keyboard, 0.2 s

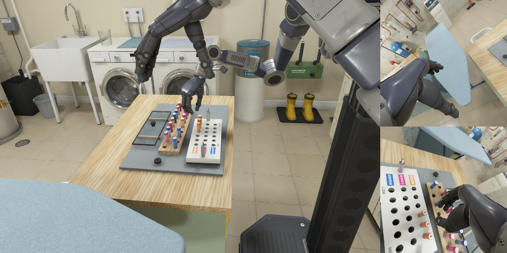R -9 484 966, 0 100 0, -78 0 -63, 19, tips 15 30 124, 24 64 125, 7 64 125, -10 41 59, -22 41 53. L -31 155 464, 0 100 0, 99 0 -15, 96, tips 15 12 123, 21 -106 124, 4 -106 125, -13 -107 122, -28 -104 102. Base. Camera 627, -2 50 86, 100 5 0

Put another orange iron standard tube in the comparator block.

R> a27 f4 w26 e4 ring 0 1 3 little 0 -1 2
